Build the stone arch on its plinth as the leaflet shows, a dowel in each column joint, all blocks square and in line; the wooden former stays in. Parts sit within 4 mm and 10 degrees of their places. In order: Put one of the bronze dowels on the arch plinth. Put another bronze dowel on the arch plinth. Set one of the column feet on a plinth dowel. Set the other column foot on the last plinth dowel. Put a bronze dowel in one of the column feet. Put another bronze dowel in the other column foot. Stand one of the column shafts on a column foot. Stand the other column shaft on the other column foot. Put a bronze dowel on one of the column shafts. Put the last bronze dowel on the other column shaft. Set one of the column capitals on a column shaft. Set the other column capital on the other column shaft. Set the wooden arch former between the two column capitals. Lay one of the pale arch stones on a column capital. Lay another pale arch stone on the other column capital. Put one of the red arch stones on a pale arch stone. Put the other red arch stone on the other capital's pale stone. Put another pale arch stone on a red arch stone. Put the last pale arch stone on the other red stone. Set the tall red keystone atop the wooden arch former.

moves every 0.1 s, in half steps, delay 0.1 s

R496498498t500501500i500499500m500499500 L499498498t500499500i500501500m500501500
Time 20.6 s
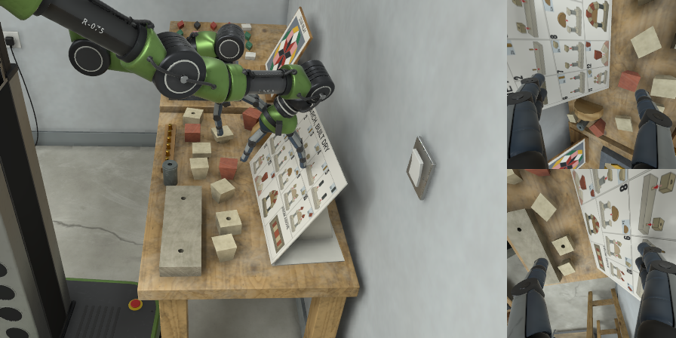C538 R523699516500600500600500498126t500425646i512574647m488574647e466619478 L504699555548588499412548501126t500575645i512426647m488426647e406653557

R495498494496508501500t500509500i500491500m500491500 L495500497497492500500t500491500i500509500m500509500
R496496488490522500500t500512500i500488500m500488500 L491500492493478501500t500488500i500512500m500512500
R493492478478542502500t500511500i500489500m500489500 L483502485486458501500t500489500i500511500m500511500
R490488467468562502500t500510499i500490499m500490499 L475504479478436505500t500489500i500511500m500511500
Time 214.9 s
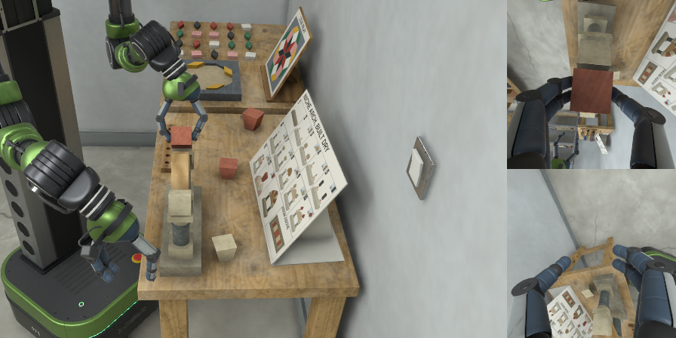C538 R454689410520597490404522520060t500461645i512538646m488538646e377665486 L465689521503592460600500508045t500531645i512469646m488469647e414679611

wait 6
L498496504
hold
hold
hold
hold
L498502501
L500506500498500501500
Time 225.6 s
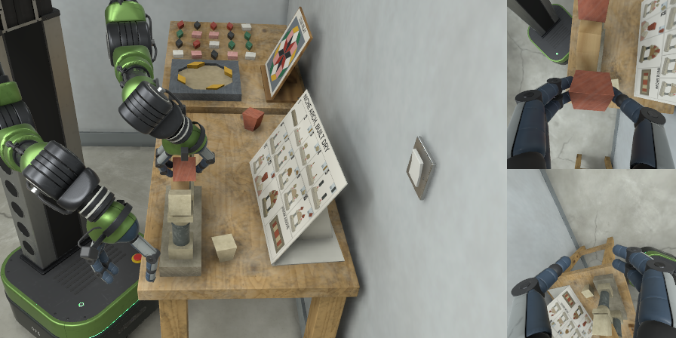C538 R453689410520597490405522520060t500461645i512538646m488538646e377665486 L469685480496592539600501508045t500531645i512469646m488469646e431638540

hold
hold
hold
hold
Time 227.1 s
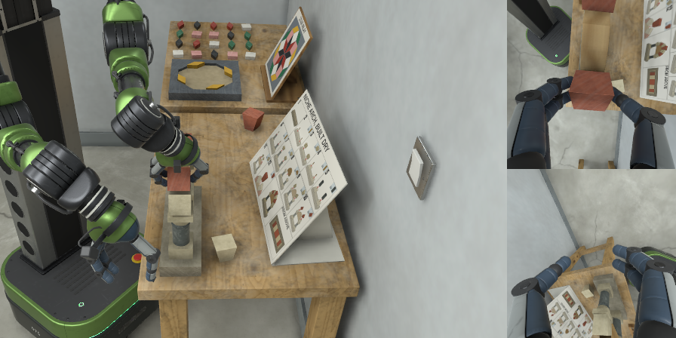C538 R454689410520597490405522520060t500461645i512538646m488538646e377665486 L468690480496592539600501507045t500531645i512469646m488469646e431640542

L501510507
L501510507
L498510507
L499506506
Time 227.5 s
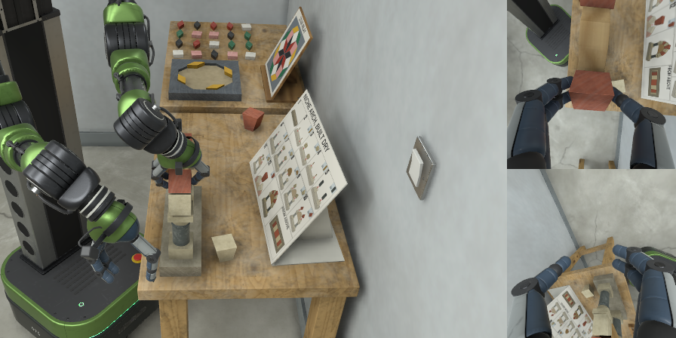C538 R454689410520597490404522520060t500461645i512538646m488538646e377665486 L469692481496592539600502507045t500531645i512469646m488469646e431641542

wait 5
L499498506
hold
hold
hold
L499500506t500493499i500507499m500507499
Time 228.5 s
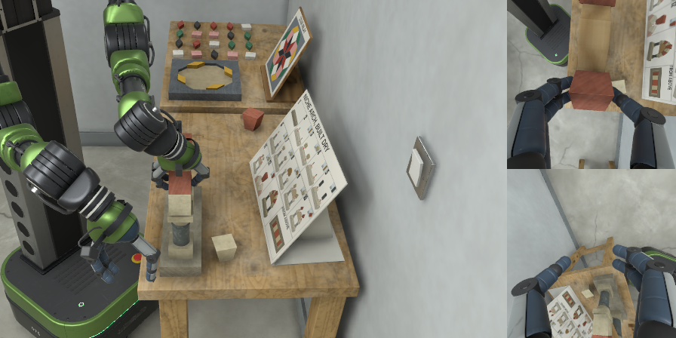C538 R454689410520597490405522520060t500461645i512538646m488538646e377665486 L469693481496592539600502507047t500532645i512468646m488468647e431641542

Lt500500501i500501500m500501500
Lt500502500i500498500m500498500
Lt500502500i500497500m500497500
Lt500503499i500496500m500496500
Lt500507500i500494500m500494500
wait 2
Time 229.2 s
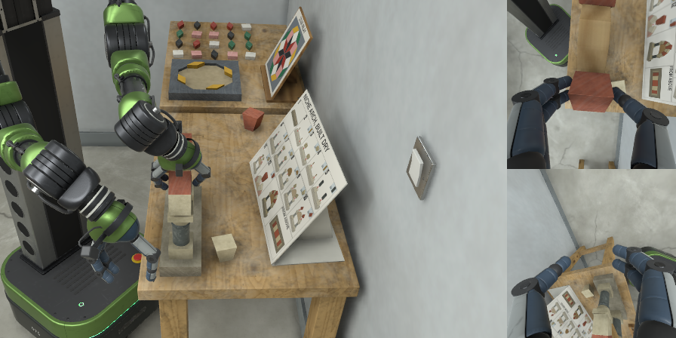C538 R454689410520597490404522520060t500461645i512538646m488538646e377665486 L469693481496592539600502507058t500538645i512463646m488463647e431641543

hold
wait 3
L500484497
L501468489498500501500t500502500i500498500m500498500
L501448476495496504500
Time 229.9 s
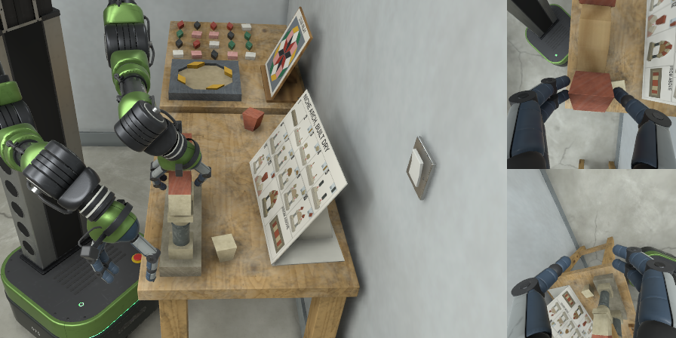C538 R454689410520597490405522520060t500461645i512538646m488538646e377665486 L469692481496592539600502507061t500540645i512461646m488461647e431640542

L503436465492496506500
L512434444482506506500
L520436428477520506500
L521450433479528499500
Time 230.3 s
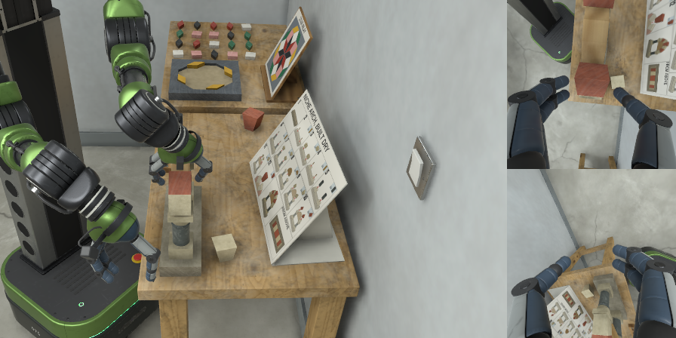C538 R454689410520597490405522520060t500461645i512538646m488538646e377665486 L470684474493594534600505507065t500541645i512460646m488460647e433633538

L516464446484530492500
L509480470491522492500
L504488486495514494500
hold
